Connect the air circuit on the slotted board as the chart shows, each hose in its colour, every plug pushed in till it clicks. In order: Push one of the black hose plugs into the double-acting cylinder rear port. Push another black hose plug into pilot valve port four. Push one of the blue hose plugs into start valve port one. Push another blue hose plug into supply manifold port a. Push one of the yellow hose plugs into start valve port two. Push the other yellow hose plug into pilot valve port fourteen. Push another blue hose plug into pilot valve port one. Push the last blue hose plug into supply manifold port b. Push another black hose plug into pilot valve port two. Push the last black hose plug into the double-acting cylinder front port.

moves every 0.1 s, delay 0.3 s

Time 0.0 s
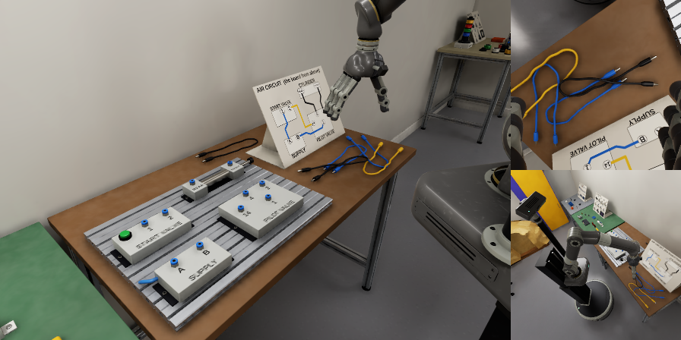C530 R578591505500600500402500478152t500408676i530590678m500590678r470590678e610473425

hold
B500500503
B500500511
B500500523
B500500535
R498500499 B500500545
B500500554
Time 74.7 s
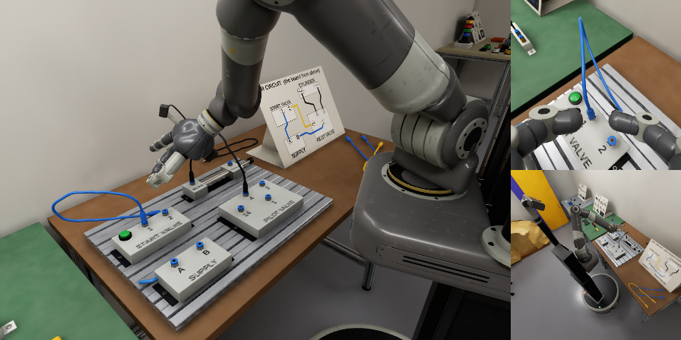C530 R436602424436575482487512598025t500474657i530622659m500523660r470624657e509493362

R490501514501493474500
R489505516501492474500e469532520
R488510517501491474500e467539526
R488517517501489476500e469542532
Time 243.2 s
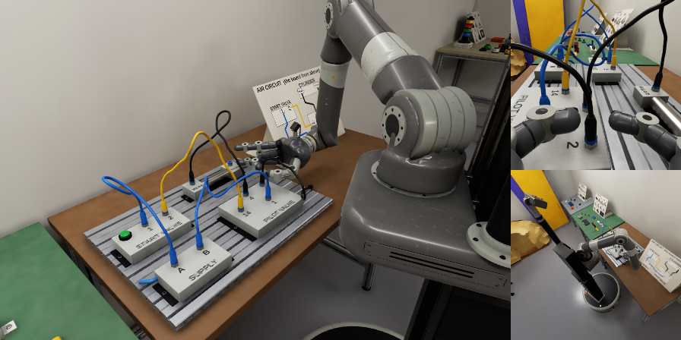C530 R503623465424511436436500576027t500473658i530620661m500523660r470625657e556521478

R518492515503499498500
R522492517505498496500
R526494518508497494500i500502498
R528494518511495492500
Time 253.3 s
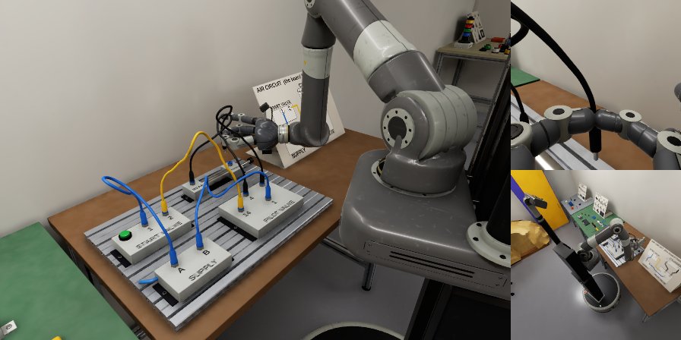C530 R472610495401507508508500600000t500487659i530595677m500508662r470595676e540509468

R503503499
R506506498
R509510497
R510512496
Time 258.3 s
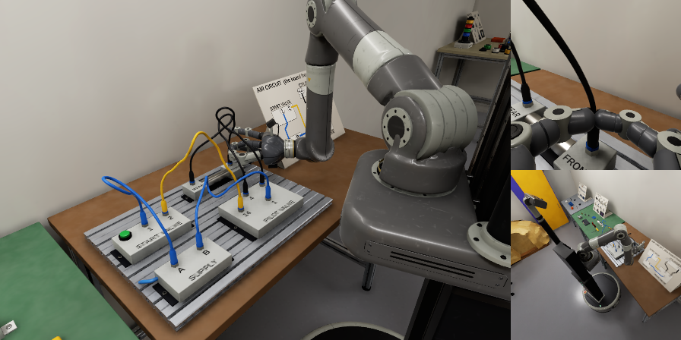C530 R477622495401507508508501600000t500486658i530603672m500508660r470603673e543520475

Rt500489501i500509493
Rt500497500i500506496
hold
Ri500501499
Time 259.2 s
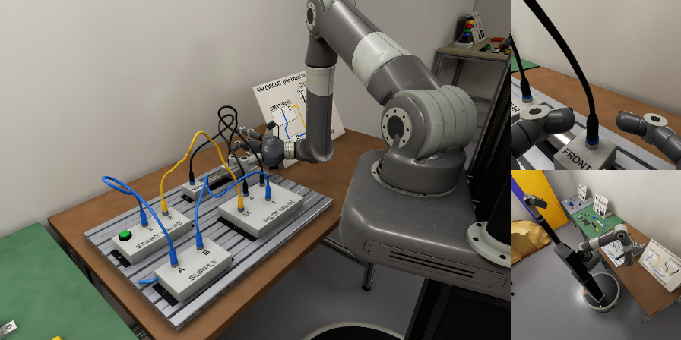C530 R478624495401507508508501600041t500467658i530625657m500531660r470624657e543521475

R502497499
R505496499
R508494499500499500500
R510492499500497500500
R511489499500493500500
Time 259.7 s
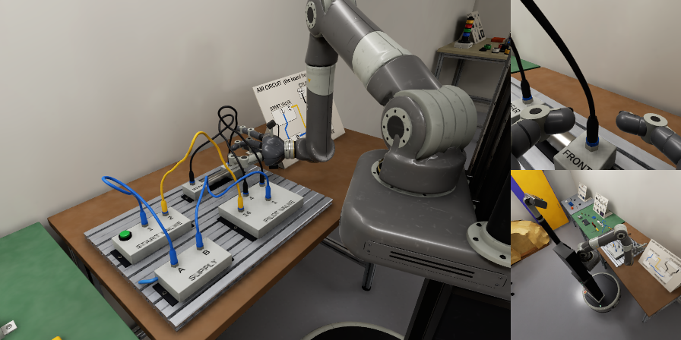C530 R478623494401507508508501600041t500467658i530625657m500531660r470624657e544520475

R511486499500489501500
R511482499500484501500
R510479498500480500500
R512478495500479500500
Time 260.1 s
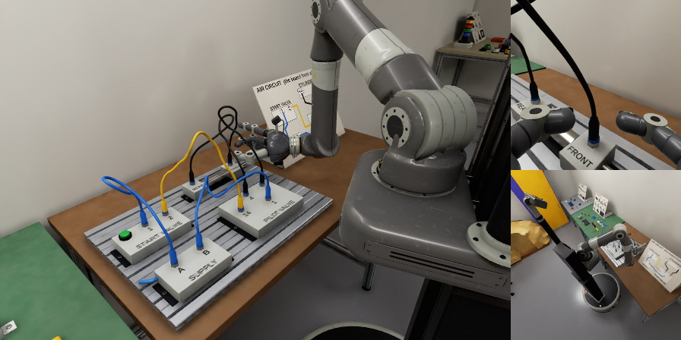C530 R483619494400507501501501600041t500467658i530625657m500531660r470624657e548516474

R516478492501481500500
R522478488501484499500
R528479484500487498500
R534480482501489498500
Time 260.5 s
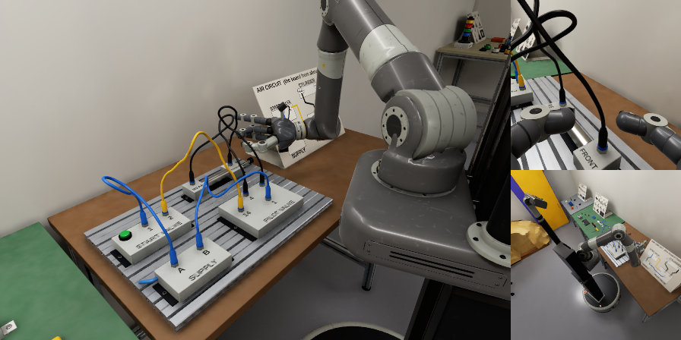C530 R489608491405508470470500595041t500467658i530625657m500531660r470624657e553512473

R538481482501491498500e519482491
R540482485501493498500e518482490
R540483489502493497500
R541483495502494496500
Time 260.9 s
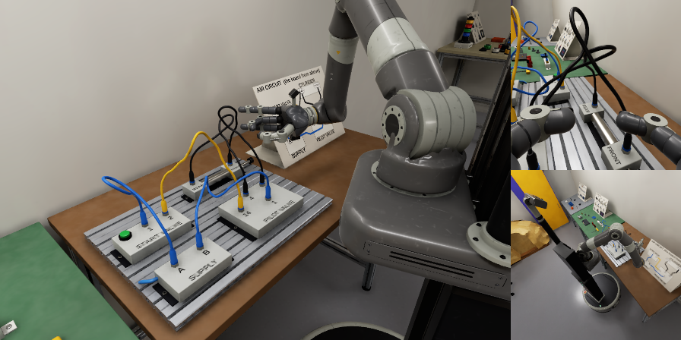C530 R502601484411512457456500590041t500467658i530625657m500531660r470624657e561503469

R540484500503495496500
R535487502503496496500
R527490503502497496500
R518493503
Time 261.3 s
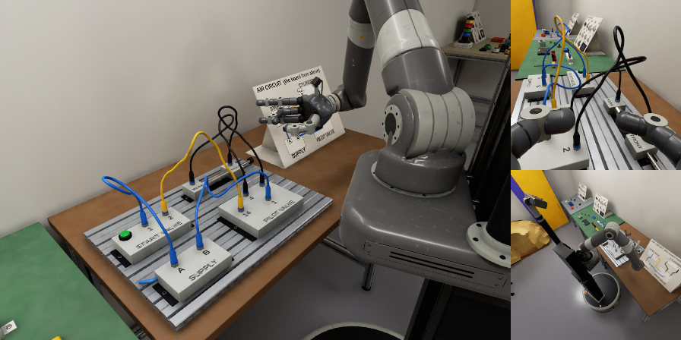C530 R522592480416519450449500586041t500467658i530625657m500531660r470624657e569495464

R511496502500498499500
R505498500
hold
hold
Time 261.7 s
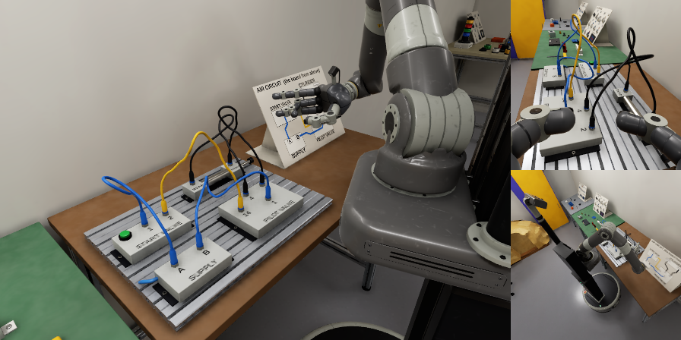C530 R531589481418524448446501584041t500467658i530625657m500531660r470624657e574492462

hold
hold
hold
hold
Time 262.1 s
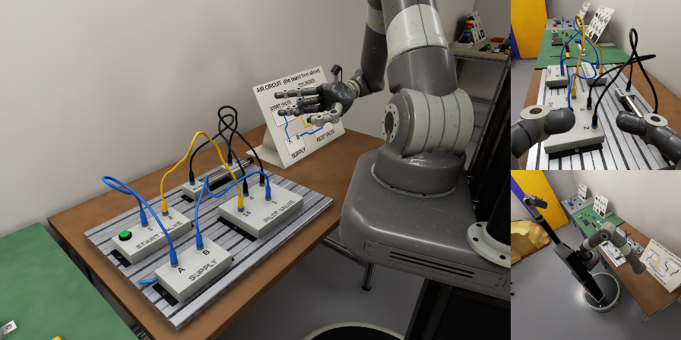C530 R531589481418524447446501584041t500467658i530625657m500531660r470624657e574492462

hold
hold
hold
hold
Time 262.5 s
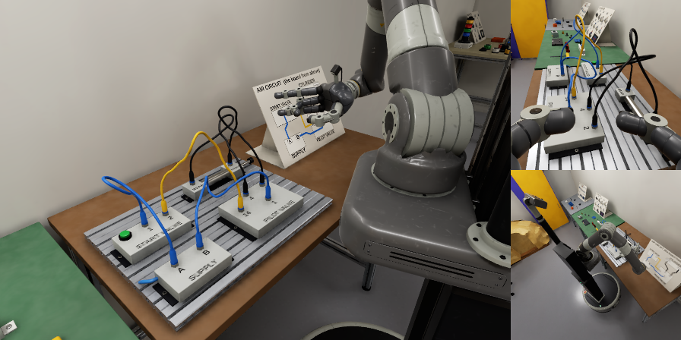C530 R531589481418524447446501584041t500467658i530625657m500531660r470624657e574492462

hold
hold
hold
hold
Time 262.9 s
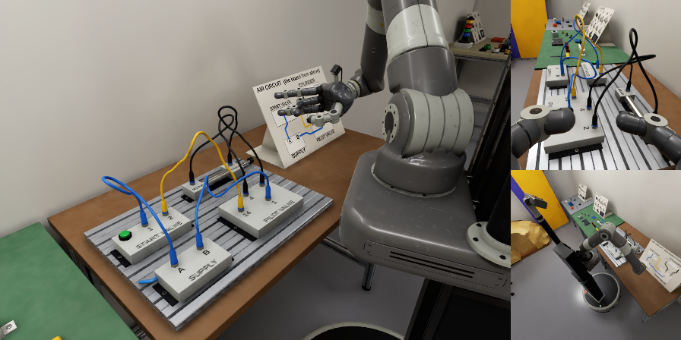C530 R531589481418524447446501584041t500467658i530625657m500531660r470624657e574492462

done
